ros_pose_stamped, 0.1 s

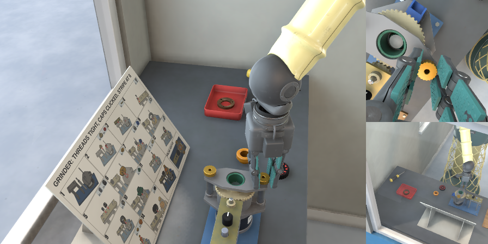R 763 30 175, 0 0 -100, -99 -13 0, 23. Base. Camera 844 585 760, 11 -77 -63, -99 -10 -5
pose: {position: {x: 0.7634, y: 0.0295, z: 0.1752}, orientation: {x: 0.751, y: -0.661, z: -0.001, w: 0.000}}
gripper: {position: 0.0231}
base: {forward: 0.0000, left: 0.0000, turn_left: 0.000}

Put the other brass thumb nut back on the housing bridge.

pose: {position: {x: 0.7637, y: 0.0293, z: 0.1743}, orientation: {x: 0.753, y: -0.658, z: -0.001, w: 0.000}}
gripper: {position: 0.0373}
